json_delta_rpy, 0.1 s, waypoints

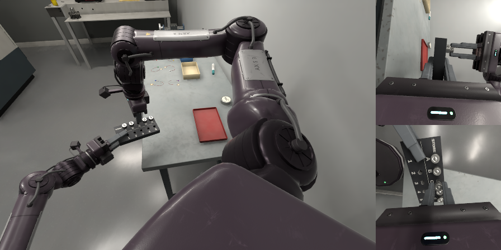R 509 -303 189, 17 4 -99, 88 -46 13, 16. L 515 -226 146, -8 -100 -5, -17 -4 99, 20. Camera 103 -67 632, 38 -54 -75, -82 -58 0

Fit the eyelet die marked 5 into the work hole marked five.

{"right": {"position": {"x": -7.8, "y": -3.3, "z": 11.6}, "rotation": {"roll": 2.1, "pitch": 0.8, "yaw": -12.6}, "grip": 0.00}, "left": {"position": {"x": 0.0, "y": 0.0, "z": 1.8}, "rotation": {"roll": -0.8, "pitch": 0.2, "yaw": -0.3}, "grip": 0.00}}
